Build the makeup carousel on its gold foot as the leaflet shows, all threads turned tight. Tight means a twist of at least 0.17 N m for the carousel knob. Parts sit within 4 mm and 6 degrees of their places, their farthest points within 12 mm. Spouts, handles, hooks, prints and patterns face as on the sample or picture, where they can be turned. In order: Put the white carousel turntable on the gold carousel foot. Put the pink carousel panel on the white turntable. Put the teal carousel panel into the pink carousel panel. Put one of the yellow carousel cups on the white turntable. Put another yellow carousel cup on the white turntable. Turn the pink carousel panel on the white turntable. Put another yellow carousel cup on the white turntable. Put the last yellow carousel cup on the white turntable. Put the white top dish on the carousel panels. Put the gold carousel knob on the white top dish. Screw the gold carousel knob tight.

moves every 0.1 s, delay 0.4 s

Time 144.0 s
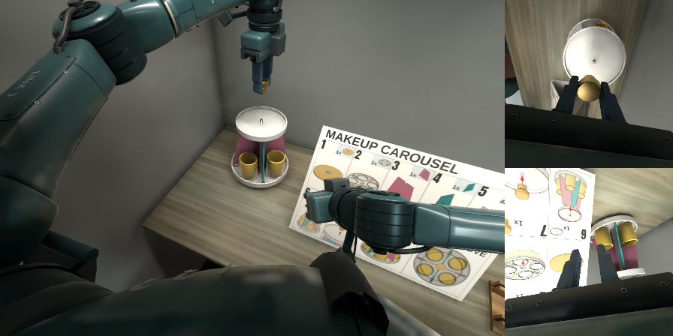C548 R535602323490573568401501485025e614552267 L508567379501600499552500586032e450526332 E519548

R473510539506501501500e467511520 L501525504
R473510539506502501500e465512518 L501517503
R473510538506502501500e466512515 L501509502
R476509535506501501500e467504515
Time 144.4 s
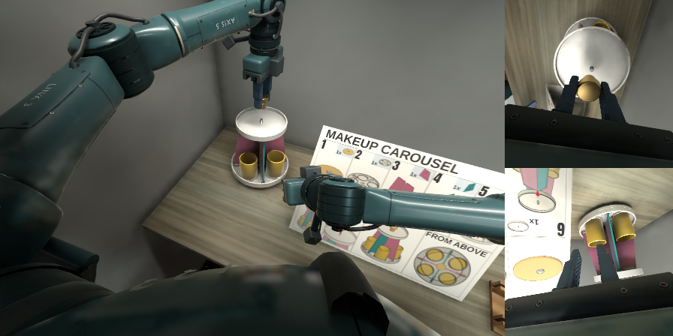C548 R526606337490568573401500487025e604557275 L508580380501600498551501586032e451532332 E519548

R482507527505501501500e473495514
R487503519e481491511 L500499499
R493502510502500500500e489494506
hold
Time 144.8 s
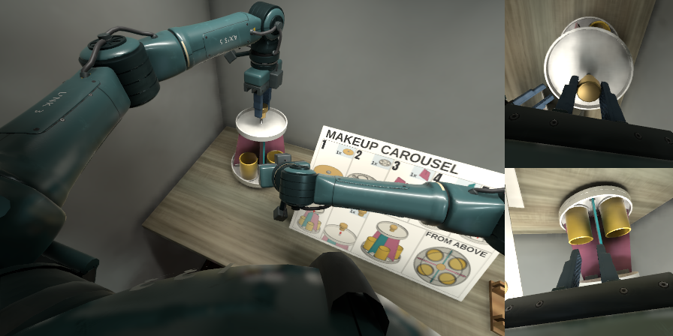C548 R514610354491562578401500489025e590562283 L509587382501600498551501586032e452536332 E519548

hold
hold
R498500508
R496499516
